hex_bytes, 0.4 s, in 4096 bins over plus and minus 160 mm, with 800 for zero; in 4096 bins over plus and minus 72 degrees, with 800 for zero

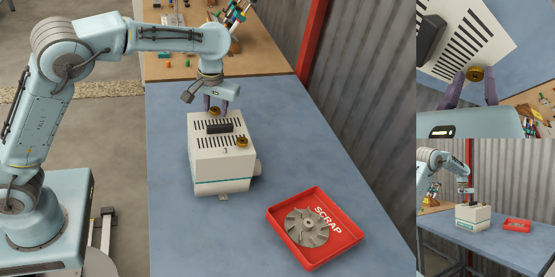R 19 548 718, 0 100 0, -91 0 42, 39. Base. Camera 715, 2 68 73, 100 -3 0

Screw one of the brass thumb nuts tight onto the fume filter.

8A57BC806803803315744800800800
